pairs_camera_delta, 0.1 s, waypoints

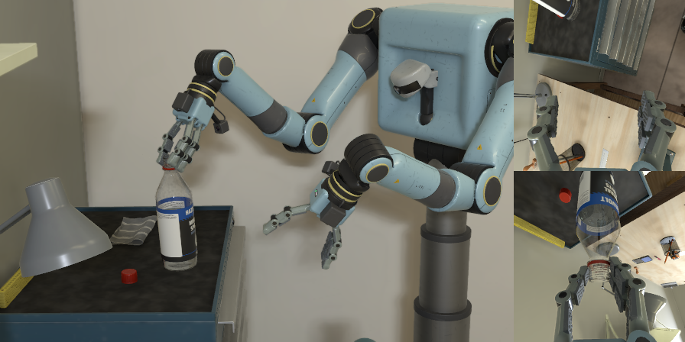R -180 -18 1751, -40 89 -22, 75 17 -64, 29. L 68 139 1569, -53 70 48, 85 46 28, 104. Camera 732, -2 -96 -27

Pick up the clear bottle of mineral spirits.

R: position x=+32 y=+11 z=-47 rotation rx=-0.4 ry=-6.6 rz=-2.0 grip=-8 | L: position x=-23 y=-9 z=+18 rotation rx=-7.3 ry=+10.9 rz=+12.4
